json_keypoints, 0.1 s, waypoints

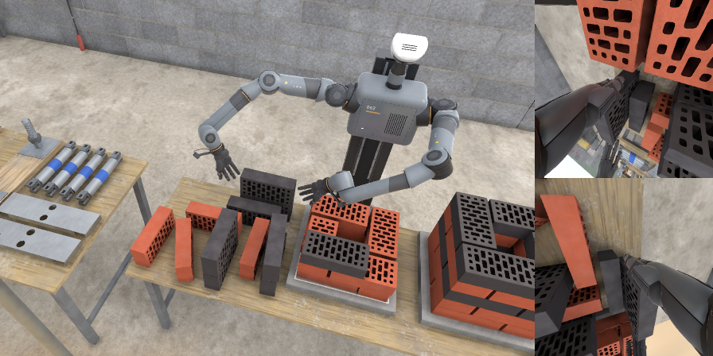R 428 -573 271, 47 74 -48, -58 -15 -80, 28, tips 58 103 74, 33 143 96, 6 153 101, -22 144 97. L 436 -274 249, 44 -83 -35, 71 9 70, 28, tips 58 -103 74, 33 -143 97, 6 -153 102, -22 -142 100. Base. Camera 1489 -177 1455, -68 -15 -72, -27 96 5
{"right": {"points": [371.9, -661.9, 328.7, 442.1, -569.2, 290.2, 414.0, -576.7, 251.5], "thumb": [58.1, 103.0, 73.6], "index": [33.4, 143.1, 96.4], "middle": [5.6, 152.6, 101.0], "ring": [-21.9, 144.4, 97.1]}, "left": {"points": [383.0, -175.0, 290.7, 453.2, -272.0, 265.5, 418.8, -276.2, 232.0], "thumb": [58.0, -103.0, 73.9], "index": [33.3, -142.5, 96.6], "middle": [5.6, -152.8, 101.7], "ring": [-21.7, -142.4, 99.7]}, "base": [0.0, 0.0, 0.000]}

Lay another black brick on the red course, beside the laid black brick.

{"right": {"points": [377.1, -646.7, 321.5, 447.6, -554.4, 282.9, 419.5, -562.2, 243.8], "thumb": [58.2, 102.9, 73.6], "index": [33.3, 143.1, 96.5], "middle": [5.6, 152.5, 101.5], "ring": [-22.1, 144.0, 97.3]}, "left": {"points": [389.0, -186.9, 285.9, 458.9, -284.4, 261.4, 424.9, -288.2, 227.4], "thumb": [58.0, -102.9, 74.0], "index": [33.2, -142.0, 96.8], "ring": [-21.6, -145.0, 96.3]}}
